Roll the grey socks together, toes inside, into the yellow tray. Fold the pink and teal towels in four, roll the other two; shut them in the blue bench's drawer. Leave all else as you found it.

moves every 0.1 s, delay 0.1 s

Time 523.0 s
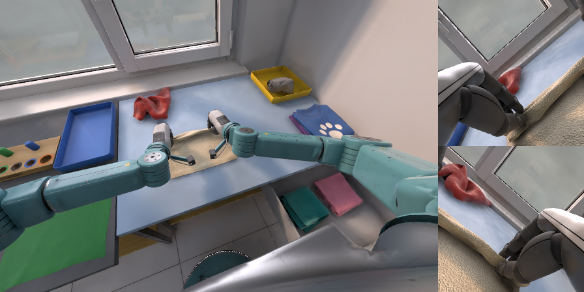C554 R491614353473586544466449579002t515535625i521552626m503552626e585580300 L453614339491586551525551418000t516463625i521447626m505450626e401567259 E480554

R504504491507500503500 L504504491507500503500
R502502496 L502503495
R501501499501500500500 L500502498501500500500
hold
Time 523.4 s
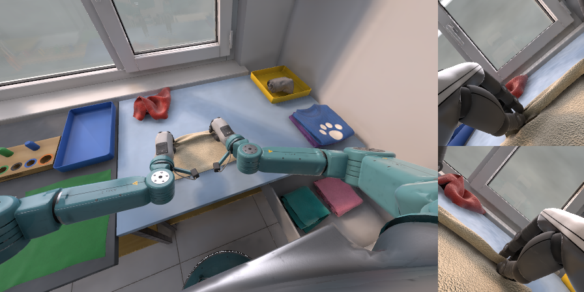C554 R493615350469579553469438572002t515535625i521552626m503552626e588584295 L454615336488579561523561425000t516463624i521447626m505450626e402571258 E480554

R500501500
hold
R500500500501501500500 L500500500
R500498500502500501500 L500498501501500501500
R500495500503500502500 L499496501503500501500
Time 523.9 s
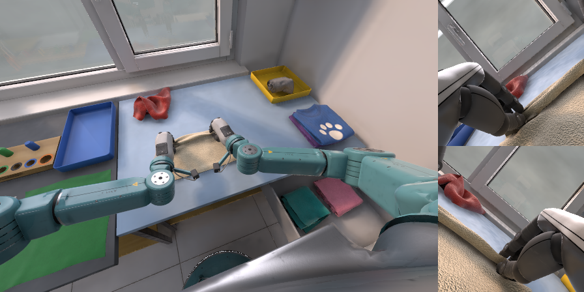C554 R493615350469578554469438572002t515535625i521552626m503552626e588584295 L454615336489578561523562425000t516463624i521447626m505450626e402571257 E480554

R500492501504500502500 L499493501505500501500
R501492499505500502500 L500493498505500502500
R502495495505500502500 L502495494505500502500
R503498492504500502500 L503498492504500501500
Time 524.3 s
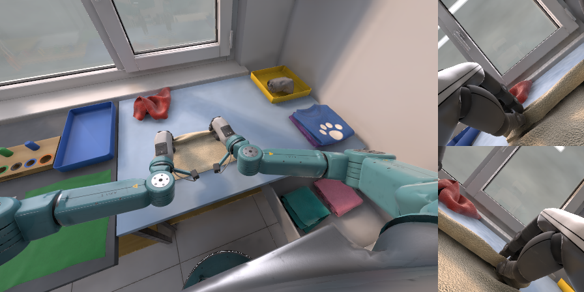C554 R493612350467574558471433569002t515535625i521552626m503552626e588585294 L454612336487575565522566429000t516463624i521447626m505450626e402571257 E480554

R504501491503500501500 L503501491503500501500
R504503492 L503504492
R503506492499500500500 L503506493499500500500
R502506495498500499500 L502506495497500499500e501500501
